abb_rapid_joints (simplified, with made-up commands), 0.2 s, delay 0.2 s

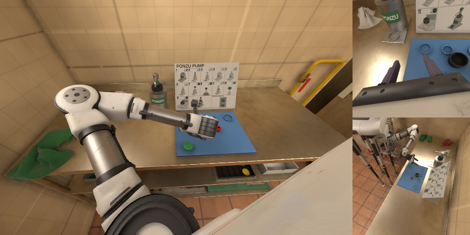R joints -21 109 93 141 -55 -98 61, 614 -238 984, 78 -3 -63, -4 -100 0, 62. Torso joints 624. Base. Head -24 44. Camera 245 -33 1419, 65 -29 -70, -41 -91 0
MoveAbsJ [-21.4,109.4,92.9,141.1,-54.9,-98.1,60.7], v10, fine, tool0;
g_MoveTo 61.9;
Set_torso [623.9];
Set_base [0.0,0.0,0.0];
Set_head [-24.1,44.2];

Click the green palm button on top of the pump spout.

MoveAbsJ [-21.5,109.2,93.1,140.9,-54.7,-97.8,60.9], v300, fine, tool0;
Set_base [-93.4,17.2,0.0];
Set_head [-24.2,44.2];
